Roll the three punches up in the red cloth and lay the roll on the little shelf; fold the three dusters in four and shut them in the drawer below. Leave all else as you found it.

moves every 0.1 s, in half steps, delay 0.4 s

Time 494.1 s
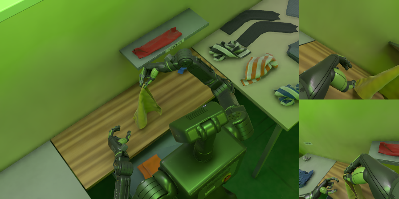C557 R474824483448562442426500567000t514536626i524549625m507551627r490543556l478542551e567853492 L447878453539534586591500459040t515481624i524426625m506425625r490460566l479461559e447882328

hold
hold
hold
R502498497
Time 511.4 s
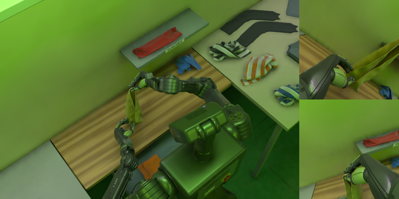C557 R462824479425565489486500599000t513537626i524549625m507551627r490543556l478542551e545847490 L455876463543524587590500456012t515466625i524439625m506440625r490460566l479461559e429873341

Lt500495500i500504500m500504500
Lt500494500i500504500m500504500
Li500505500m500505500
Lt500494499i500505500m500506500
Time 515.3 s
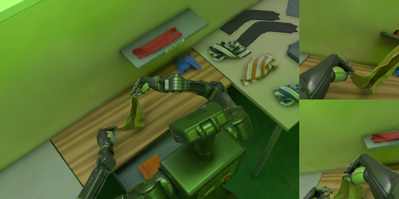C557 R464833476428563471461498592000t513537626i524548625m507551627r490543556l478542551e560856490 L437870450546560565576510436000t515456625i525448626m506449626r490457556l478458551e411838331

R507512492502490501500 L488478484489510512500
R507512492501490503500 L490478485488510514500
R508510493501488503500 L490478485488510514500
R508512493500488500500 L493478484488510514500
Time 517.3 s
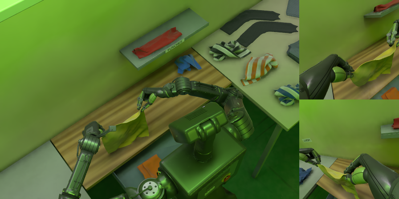C557 R470847466443561445428494569000t514537626i524548625m507551627r490543556l478542551e578864485 L428848433523596518546506411000t515456625i525448626m506449626r490457556l478458551e408818330

hold
hold
hold
hold
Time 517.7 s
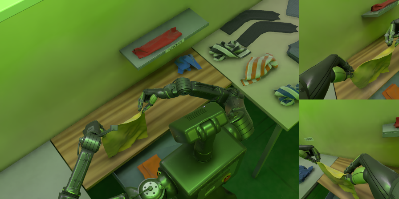C557 R471847466444562445427494568000t514537626i524548625m507551627r490543556l478542551e579864485 L429847433521596516544505411000t515456625i525448626m506449626r490457556l478458551e408818331

hold
hold
hold
hold
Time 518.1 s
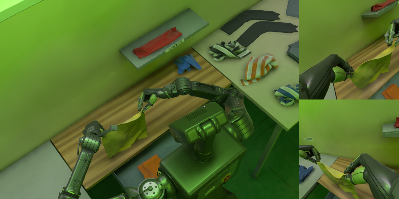C557 R471847466444561445427494568000t514537626i524548625m507551627r490543556l478542551e579864485 L429847433521596516544505411000t515456625i525448626m506449626r490457556l478458551e408818331

hold
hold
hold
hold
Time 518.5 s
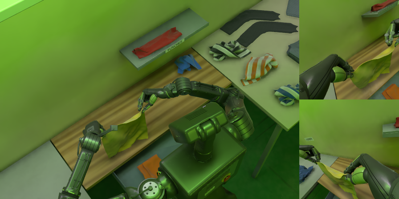C557 R471847466444561445427494568000t514537626i524548625m507551627r490543556l478542551e579864485 L429847433521596516544505411000t515456625i525448626m506449626r490457556l478458551e408818331

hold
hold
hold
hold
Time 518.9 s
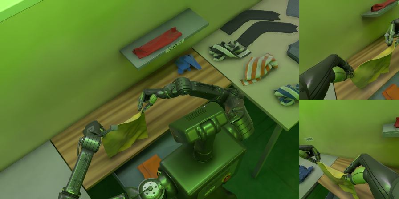C557 R471847466444561445427494568000t514537626i524548625m507551627r490543556l478542551e579864485 L429847433521596516544505411000t515456625i525448626m506449626r490457556l478458551e408818331

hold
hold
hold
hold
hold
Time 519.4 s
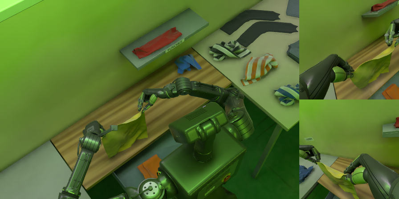C557 R471847466444561445427494568000t514537626i524548625m507551627r490543556l478542551e579864485 L429847433521596516544505411000t515456625i525448626m506449626r490457556l478458551e408818331

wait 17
R509490492498498499500 L506492494497502498500
R517482482497496496500 L510486487491502495500
R523476476497492496500 L514480480489504491500
R527476472496490495500e501492507 L515482477488506489500e501486498
R528484470495490493500e508482511 L519486474486506488500
R528490467495490493500 L521490471485506489500
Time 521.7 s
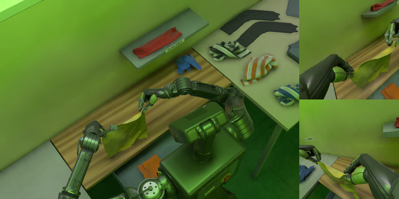C557 R472846464445562443426496567000t514537626i524548625m507551627r490543556l478542551e579863486 L430846431523596513544502410000t515456625i525448626m506449626r490457556l478458551e408817331

R529498466495488493500 L525496468485506489500
R529506466494486494500 L529504466483506490500
R524512470493486492500 L529510466483506490500
R518516476495488493500 L527514469485506494500
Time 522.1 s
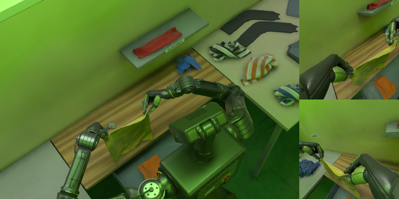C557 R478843458452562438421501561000t513537626i524548625m507551627r490543556l478542551e580859488 L433843426532595503540490409000t515456625i525448626m506449626r490457556l478458551e408815330

R513522485 L519522479490504497500
R510530490500500500500 L512530486498500499500
R508536493 L509538492
R506538494501502503500 L506538494
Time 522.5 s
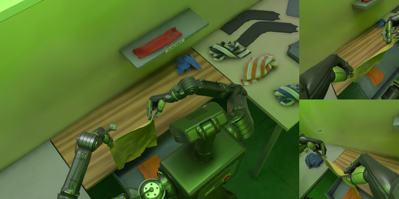C557 R483845451462562431416508554000t513537626i524548625m507551627r490543556l478542551e582859487 L439846418538592491535477409000t515456625i525448626m506448626r490457556l478458551e408815329

R504532497 L504534497502500501500
R503524499502502501500 L503528499503500502500
R503514499 L503514499
hold
